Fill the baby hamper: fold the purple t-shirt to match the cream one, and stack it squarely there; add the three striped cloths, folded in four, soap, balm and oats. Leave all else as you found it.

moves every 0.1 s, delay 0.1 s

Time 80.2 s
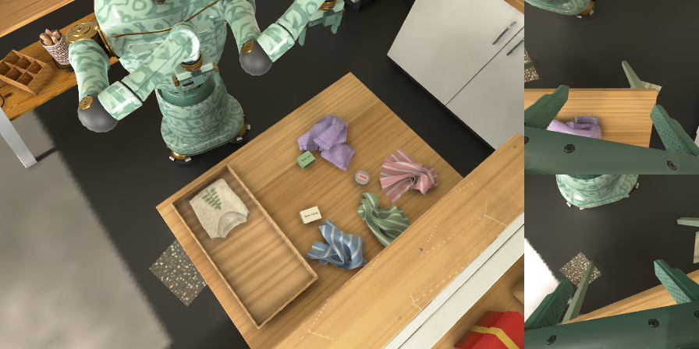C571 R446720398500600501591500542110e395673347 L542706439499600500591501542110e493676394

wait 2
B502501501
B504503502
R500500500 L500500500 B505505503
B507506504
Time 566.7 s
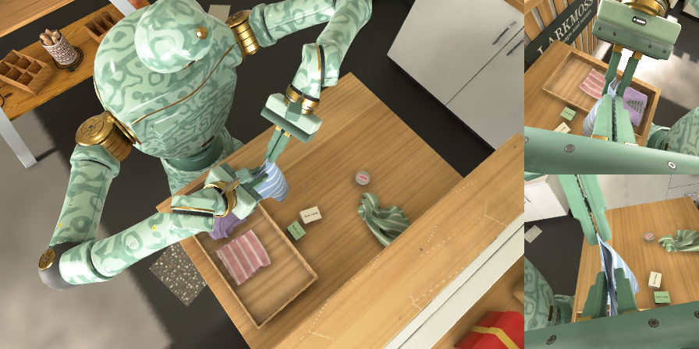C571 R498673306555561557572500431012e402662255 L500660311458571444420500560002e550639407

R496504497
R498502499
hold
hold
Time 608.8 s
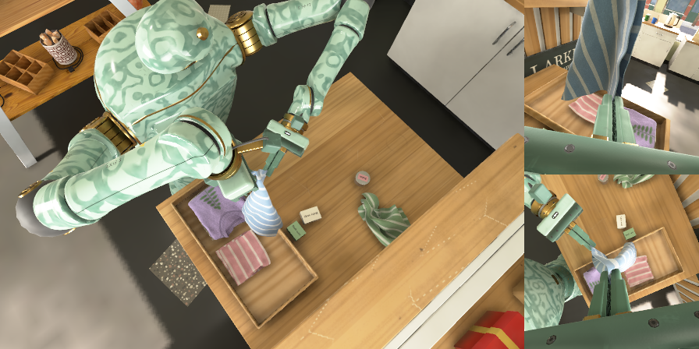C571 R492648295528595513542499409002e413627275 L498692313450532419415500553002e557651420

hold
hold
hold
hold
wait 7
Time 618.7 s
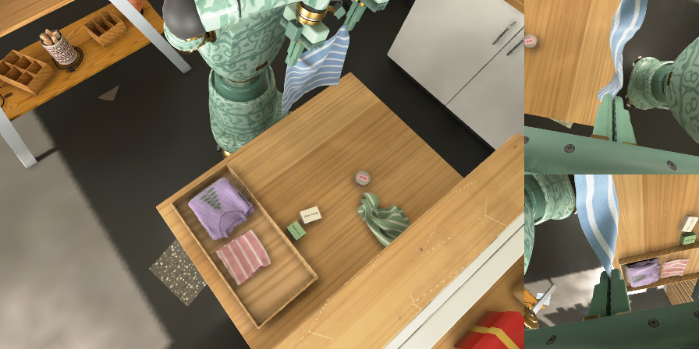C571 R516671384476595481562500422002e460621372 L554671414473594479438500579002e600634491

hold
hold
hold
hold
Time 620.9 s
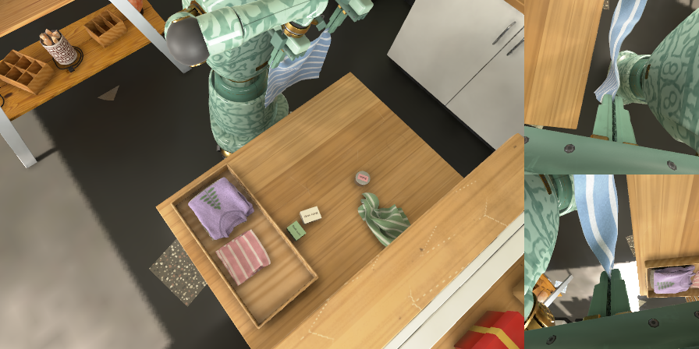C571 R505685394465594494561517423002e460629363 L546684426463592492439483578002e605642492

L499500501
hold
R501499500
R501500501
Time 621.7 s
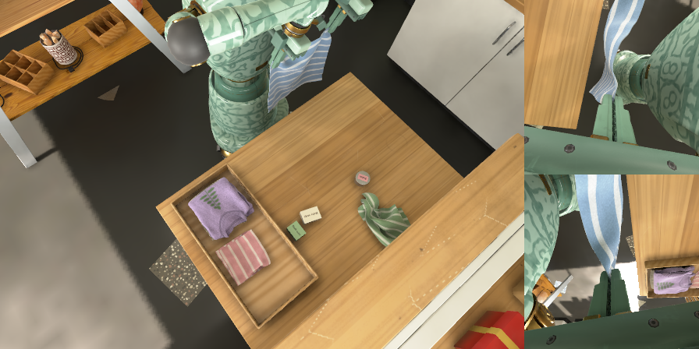C571 R505685394465594494561517423002e461629363 L546684427463592492440482578002e605642492

R500499500
hold
hold
R498501500 L501500501
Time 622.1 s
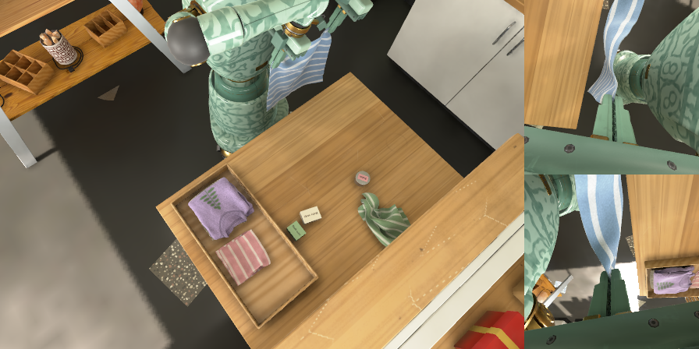C571 R505685394465594494561517423002e461629363 L546684427463592492440482578002e605642492

R496502499501500500500 L502501503501500500500
R495502499 L502503504
R495502499501500501500 L502503504501499501500
R495502499501500501500 L502502504
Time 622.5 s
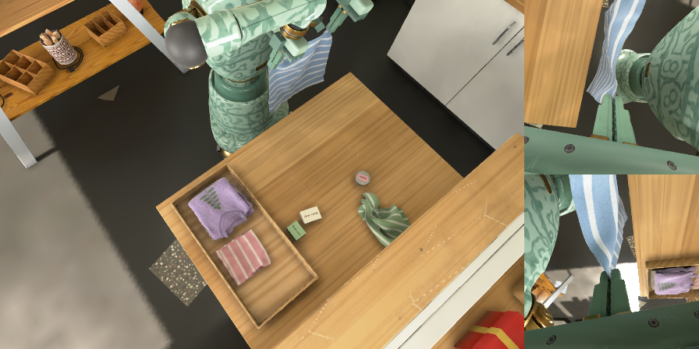C571 R504686394465594495561518423002e459630362 L546685427463592493439482577002e606643493

R495502499 L502502504501500500500
R495502498 L501503504501500500500
R495502498501500501500 L501502503501500501500
R496502499 L502501503501500501500
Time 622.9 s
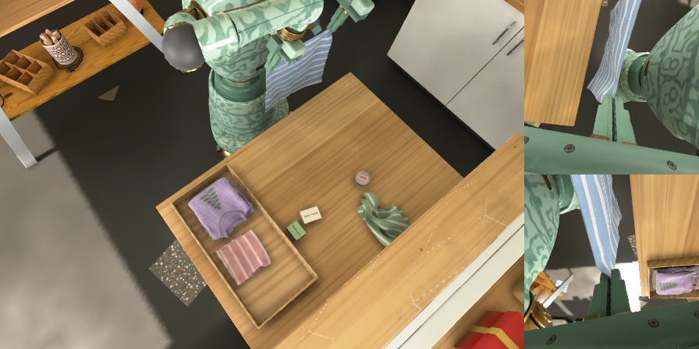C571 R502687393464593496561519423002e458631361 L547687429462592493439480577002e606644494

hold
hold
R500499501 L499499500
hold
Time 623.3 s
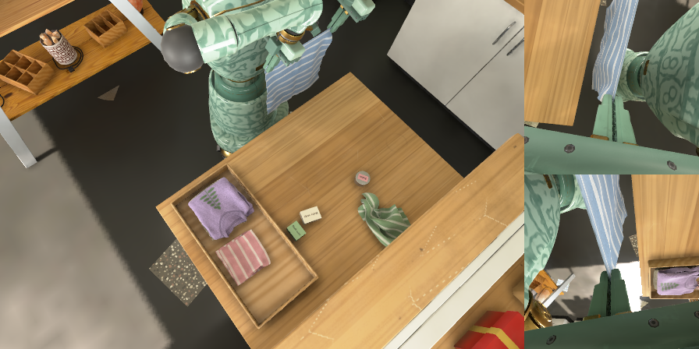C571 R501687393464593496560520423002e457631360 L548687429461592494439479577002e607645495

hold
hold
hold
hold
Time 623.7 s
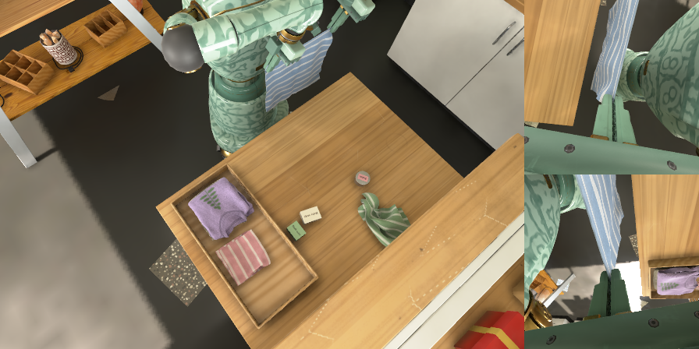C571 R501687393464593496560520423002e457631360 L548687429461592494439479577002e607645494

hold
hold
hold
hold
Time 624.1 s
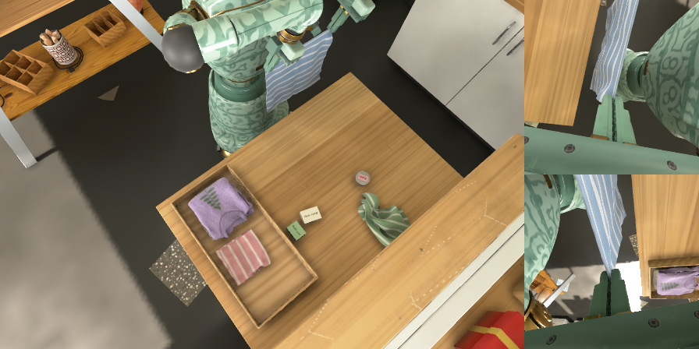C571 R501687393464593496560520423002e457631360 L548687429461592494439479577002e607645494

hold
hold
hold
hold
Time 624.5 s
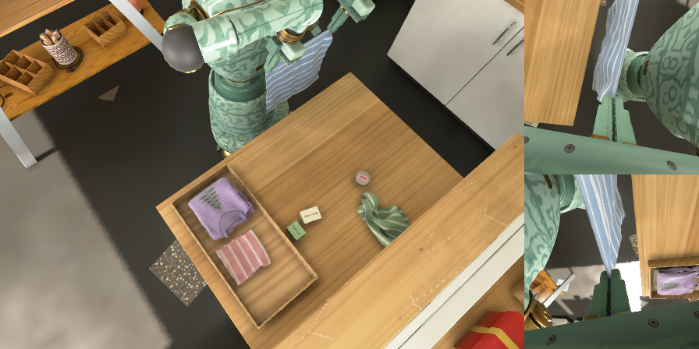C571 R501687393464593496560520423002e457631360 L548687429461592494439479577002e607645494

hold
hold
hold
hold
R499508501501500501500 L499508501501500500500
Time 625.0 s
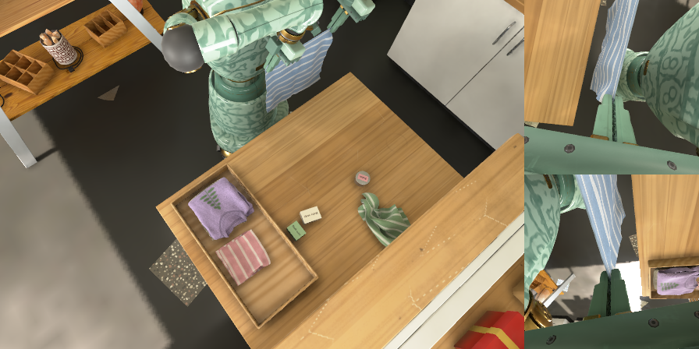C571 R501687393464593496560520423002e457631360 L548687429461592494439479577002e607645494

R499517503503500502500 L497517502502500501500
R499523503503500502500 L497523502503501502500
R499525503503500502500 L498525501503501503500
R499526502504500502500 L498526501503500503500
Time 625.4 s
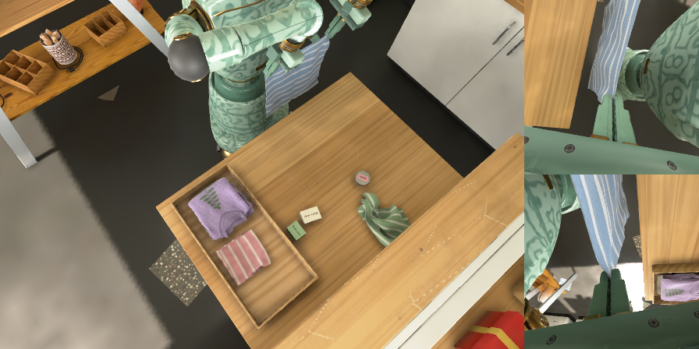C571 R501695394461592499560525424002e460635358 L547694430459591498440475576002e608647493

R500527501504500503500 L499527501503500503500
R500527500504500503500 L500527501503500503500
R500528501504500503500 L500528501504500502500e504511494
R500529501504500502500 L500529501504500502500e503511492
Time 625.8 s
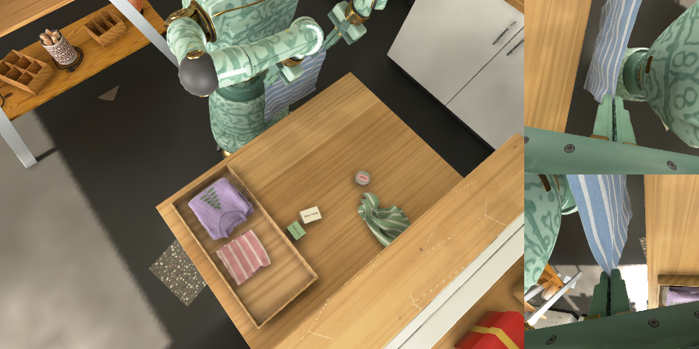C571 R501707394457590505559532425002e464643354 L547706430455589502442469575002e610654491

R500530499504500502500 L500530500504500503500e504513492
R501532498504500503500 L501533499504500504500e503517490
R503534497506500505500 L503535497505500504500e503520487
R504534495506500505500 L505534495506500504500e502519485
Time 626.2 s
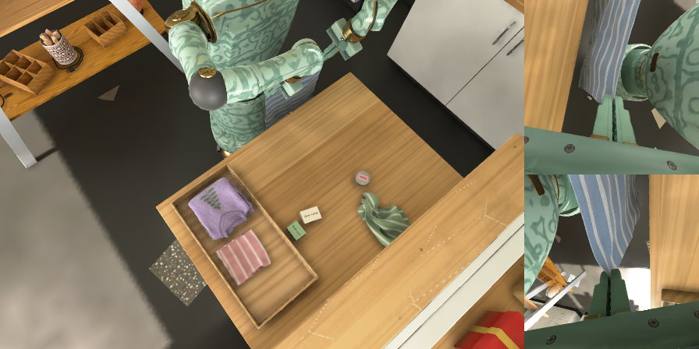C571 R502721393453587510557539428002e467653351 L547720429451587508444461573002e612660487

R505533493506500504500 L506533493506499505500e501518485
R508528490506500503500 L508528490505499504500
R510523488505500503500 L510523489505500503500
R511520486504500503500 L511520487504500503500
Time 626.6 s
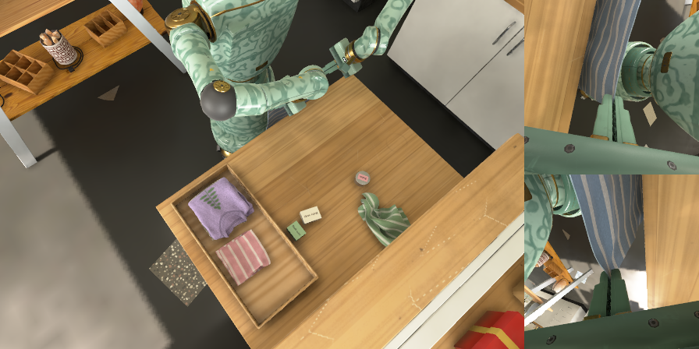C571 R505735389446582519553551432002e473664350 L551735425444582516447450568002e612669479

R513518484504500503500 L513519484504500503500
R515515482504500503500 L514515482504500503500
R515512480503500502500 L515511480503500502500
R517508479500500500500 L517508479
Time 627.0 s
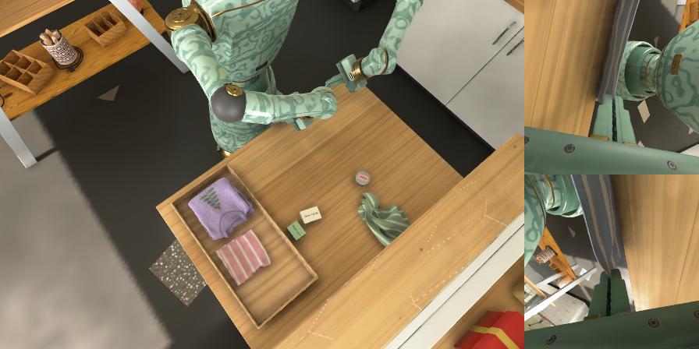C571 R510742382443578523551557435002e477668351 L556741418441578521449444565002e611673473

R518506477498500498500 L519507477498500498500
R520506474497500498500 L521506475496500497500
R521505473496500497500 L521504473496500497500
R522504472496500497500 L522503471497500497500
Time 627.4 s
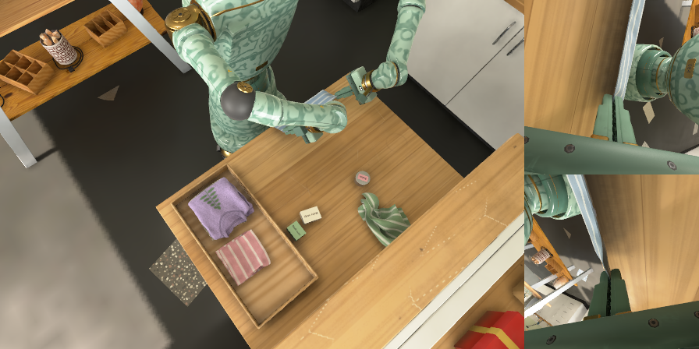C571 R518745372444580522552554434002e483669354 L564744408442579519448447567002e609675466

R522503471496499497500 L523503471497500497500
R522503471496499497500 L522503472496499497500
R522502472495500497500 L522502473495499496500
R522502472493500495500 L523501472493500494500
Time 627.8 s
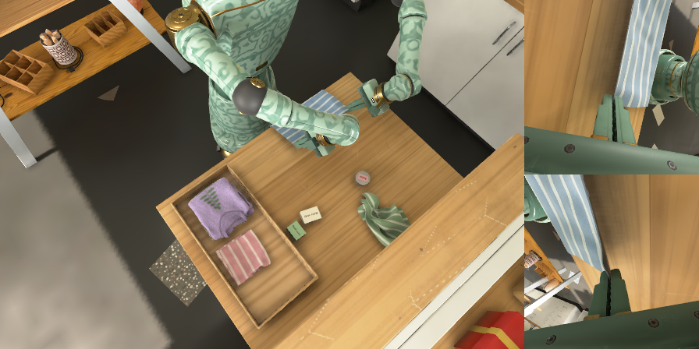C571 R528746360447583518554549431002e490671359 L574745395445582514446452569002e605677457

R523501471491500493500 L523501470491500492500
R524501470490500492500 L524501469490500492500
R524501469489500491500 L524501470490500491500
R523501470489500491500 L523501471489500491500
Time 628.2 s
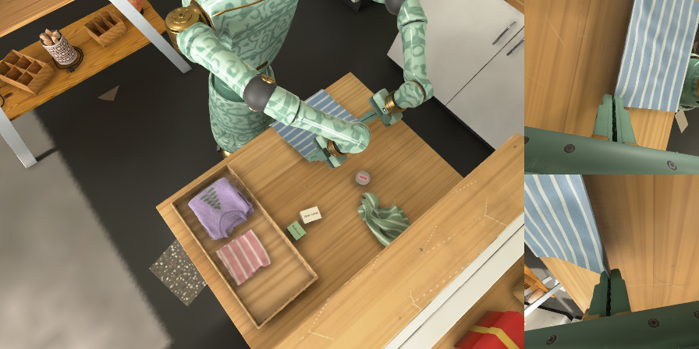C571 R538747347455589507558535426002e496675364 L584746382453588504442466574002e601678451

R522501472489499491500 L522500473489500491500
R519501477488499492500 L518500477489500491500
R515500482489500492500 L514500482490500492500
R508500491493500494500 L507499490493500495500
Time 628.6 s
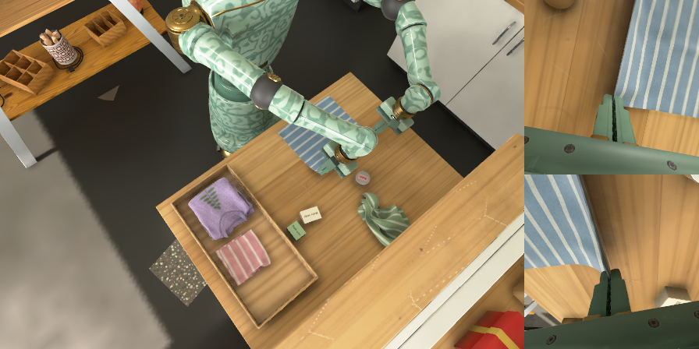C571 R547748336466594493561516422002e500678368 L592747372464593490439485578002e598679447

R503499497 L502499497
L500499500
hold
hold
R496492505499500499500 L497492505499500499500e505489507
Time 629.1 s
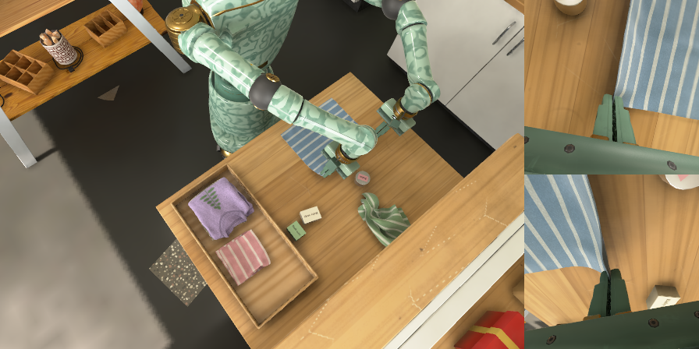C571 R548748334470595489562510422002e499677367 L594747370467593486439490578002e598679447

R493484509498500499500 L493484510498499498500
R490478514497500498500 L490479514497499498500
R489478517497501498500 L489479516497500498500
R487481517497501497500 L488482516496500497500
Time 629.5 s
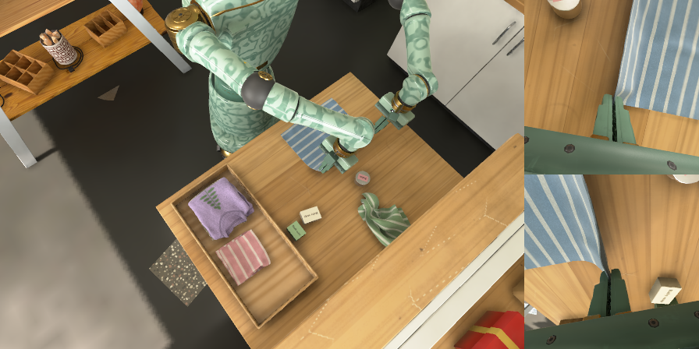C571 R546742337472595486562507422002e494669362 L591741373469594484438493578002e602673453

R486484518496500497500 L486485517495500496500
R484486520495500496500 L484486519495500496500
R483488521495500496500 L483488521495500497500
R483491521495501496500 L483491521495500497500
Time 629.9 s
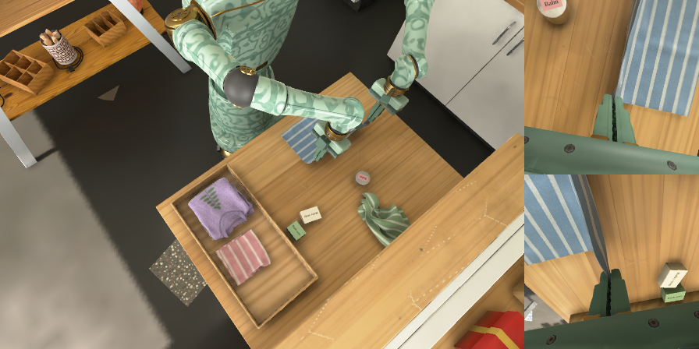C571 R539735346478595478562497422002e482657356 L585734382476594476438504578002e608665467

R484494521495501496500 L484494520495501496500
R485498520494500496500 L485498519495501495500
R485502519494500496500 L485502519494500496500
R485505518494500496500 L485505518494500496500
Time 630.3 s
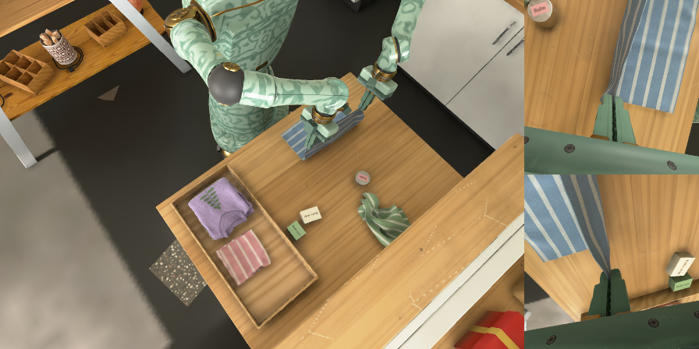C571 R534733354483594471561487422002e477653355 L579732389481593470439513578002e610662473

R486507518494500495500 L485507518494500496500
R487509517494500495500 L486508517494500495500e502497511
R487510516495500496500 L487509516495500496500
R488511515496500497500 L487511515496501497500
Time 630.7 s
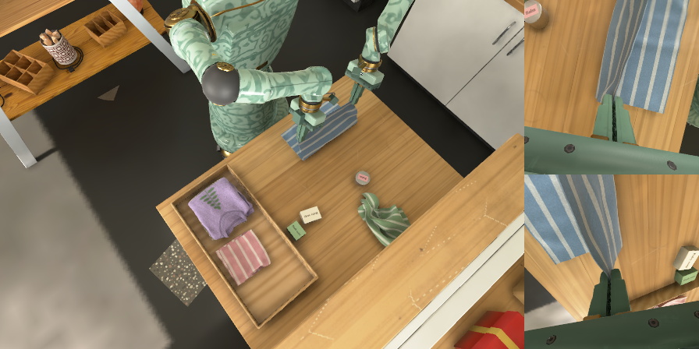C571 R527736362491592462560475424002e474653354 L573736397488591460440526576002e611662481

R488513514497500498500 L488514515497501498500
R489516514498500499500 L489516514498500498500
R490517513498500498500 L490517513498500498500
R492515510497500498500 L491514511498500498500
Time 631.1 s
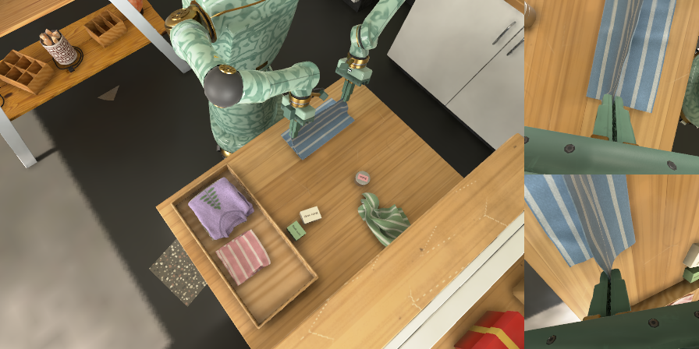C571 R522743368493591458559470425002e476656354 L568742403491589456441531575002e612666482

R494511508497500498500 L493511508498500498500
R496506505 L496506505498500499500
hold
hold
